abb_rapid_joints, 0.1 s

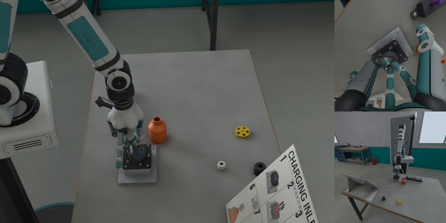R joints 11 11 146 -7 21 9, 366 -68 105, 4 -5 -100, 97 -23 5, 5, tips 0 -9 147, 90 -29 145, 6 9 147, -7 10 148, -96 -32 142. Torso joints 705. Base. Camera 262 -932 1035, 18 70 -69, 96 -28 -3
MoveAbsJ [10.6,10.9,145.7,-6.9,20.8,9.4], vmax, fine, tool0;
g_MoveTo 5.5;
Set_thumb [0.0,-9.1,146.8];
Set_index [89.6,-29.2,145.1];
Set_middle [6.4,8.8,146.6];
Set_ring [-7.4,9.8,147.6];
Set_little [-96.3,-31.6,142.1];
Set_torso [705.5];
Set_base [0.0,0.0,0.0];

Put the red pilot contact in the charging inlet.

MoveAbsJ [10.7,10.8,145.7,-6.8,21.0,9.3], vmax, fine, tool0;
g_MoveTo 5.4;
Set_thumb [0.0,-10.1,145.8];
Set_index [89.3,-29.0,145.2];
Set_middle [6.4,8.8,145.6];
Set_ring [-6.6,9.3,147.0];
Set_little [-96.4,-31.5,142.2];
Set_base [0.0,0.1,0.0];
